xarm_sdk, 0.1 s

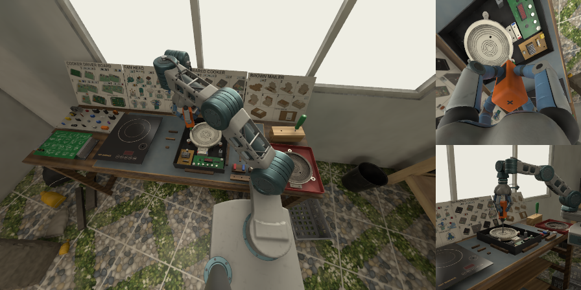R 530 340 250, 0 1 -100, -20 98 1, 35, tips 0 -25 156, 28 0 157, 0 28 157, -26 0 157. Base. Head 3 55. Camera 12 168 760, 57 3 -82, 5 -100 0
arm.set_servo_cartesian([530.2, 339.6, 249.9, 179.5, 0.1, -168.7])
arm.set_gripper_position(184)
arm.move_thumb(0.0, -25.5, 156.4)
arm.move_index(28.0, 0.0, 156.7)
arm.move_middle(0.0, 28.3, 156.8)
arm.move_ring(-25.8, 0.0, 157.1)
base.move(0.0, 0.0, 0.0)
head.move(3.1, 55.1)

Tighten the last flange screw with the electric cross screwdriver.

arm.set_servo_cartesian([526.2, 283.5, 249.7, 179.5, -0.1, -168.7])
arm.set_gripper_position(106)
arm.move_thumb(0.0, 4.3, 138.8)
arm.move_index(-14.1, 0.0, 127.7)
arm.move_middle(0.0, -14.1, 127.8)
arm.move_ring(17.3, 0.0, 127.0)
head.move(3.0, 55.0)
